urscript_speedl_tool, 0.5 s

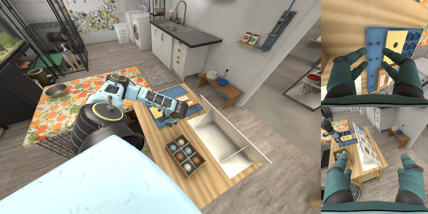R 509 316 -39, -9 49 87, 100 2 9, 112, tips 19 -66 131, 19 66 131, -19 66 131, -19 -66 131. L 50 592 410, -19 90 38, -44 -43 79, 31, tips 18 24 131, 19 -24 131, -19 -24 131, -19 24 131. Base. Head 52 49. Camera 707, 0 75 66, 100 0 0

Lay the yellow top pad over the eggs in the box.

speedl(in_tool([0.000, 0.000, 0.000, 0.00, 0.00, 0.00]), a=5) # right
rq_move(0) # right
set_thumb([0.000, 0.000, 0.000]) # right
set_index([0.000, 0.000, 0.000]) # right
set_middle([0.000, 0.000, 0.000]) # right
set_ring([0.000, 0.000, 0.000]) # right
speedl(in_tool([-0.018, 0.070, 0.041, -0.05, 0.02, 0.71]), a=5) # left
rq_move(183) # left
set_thumb([0.000, 0.000, 0.000]) # left
set_index([0.000, 0.000, 0.000]) # left
set_middle([0.000, 0.000, 0.000]) # left
set_ring([0.000, 0.000, 0.000]) # left
set_base([0.000, 0.000, 0.000])
set_head([0.00, 0.00])
